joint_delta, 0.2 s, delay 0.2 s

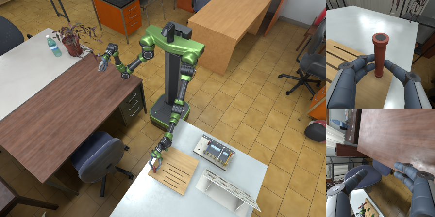R joints 52 38 139 60 -95 161, 483 -470 1157, 70 -9 -71, -69 -32 -65, 60, tips 0 -39 145, 12 38 146, -12 38 146. L joints 14 43 53 48 -43 57, 897 393 840, 79 37 -49, 42 -91 0, 16, tips 0 15 145, 12 -19 146, -12 -19 147. Torso joints 459. Base. Camera 1208 698 2386, -46 -31 -84, -54 84 -1

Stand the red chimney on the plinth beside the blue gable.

R500500501500500500501t500500500i500500500m500500500 L516463625436420572485t500487495i500509497m500513496 B500500500
